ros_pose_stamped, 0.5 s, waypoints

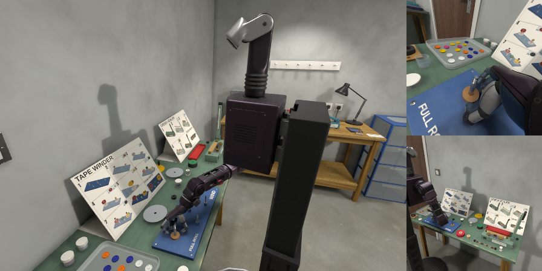R 272 142 24, -27 37 -89, 80 59 0, 30, tips 12 10 91, 13 69 91, 5 37 61, -8 34 55, -18 33 49. Base. Camera -87 598 686, 43 -82 -38, -89 -46 1
pose: {position: {x: 0.2719, y: 0.1417, z: 0.0245}, orientation: {x: -0.437, y: -0.867, z: -0.109, w: 0.213}}
gripper: {position: 0.0303}
thumb: {thumb_x: 0.0123, thumb_y: 0.0098, thumb_z: 0.0910}
index: {index_x: 0.0128, index_y: 0.0687, index_z: 0.0910}
middle: {middle_x: 0.0051, middle_y: 0.0368, middle_z: 0.0615}
ring: {ring_x: -0.0082, ring_y: 0.0340, ring_z: 0.0547}
little: {little_x: -0.0178, little_y: 0.0329, little_z: 0.0491}
base: {forward: 0.0000, left: 0.0000, turn_left: 0.000}

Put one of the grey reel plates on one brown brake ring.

pose: {position: {x: 0.3388, y: 0.1082, z: 0.0623}, orientation: {x: -0.370, y: -0.920, z: -0.062, w: 0.110}}
gripper: {position: 0.0298}
thumb: {thumb_x: 0.0126, thumb_y: 0.0103, thumb_z: 0.0906}
index: {index_x: 0.0124, index_y: 0.0690, index_z: 0.0913}
middle: {middle_x: 0.0051, middle_y: 0.0368, middle_z: 0.0624}
ring: {ring_x: -0.0081, ring_y: 0.0339, ring_z: 0.0549}
little: {little_x: -0.0179, little_y: 0.0333, little_z: 0.0494}
base: {forward: 0.0000, left: -0.0001, turn_left: 0.000}
